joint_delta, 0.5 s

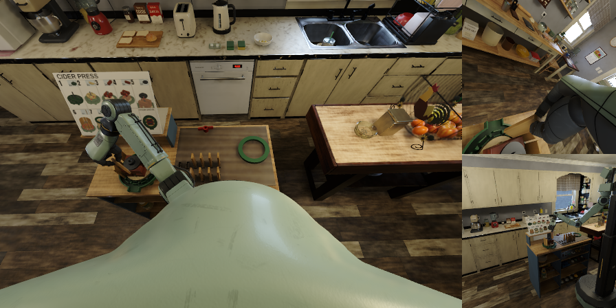R joints -43 36 81 42 -104 -79, 425 513 1087, 7 16 -98, -71 70 6, 0, tips 20 44 149, 22 68 150, 8 54 76, -13 50 68. Torso joints 780. Base. Camera 97 2 1743, 50 1 -87, 3 -100 0

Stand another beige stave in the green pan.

R464576276499571352500t502510497i502490497m500500500r499502499 B500500500
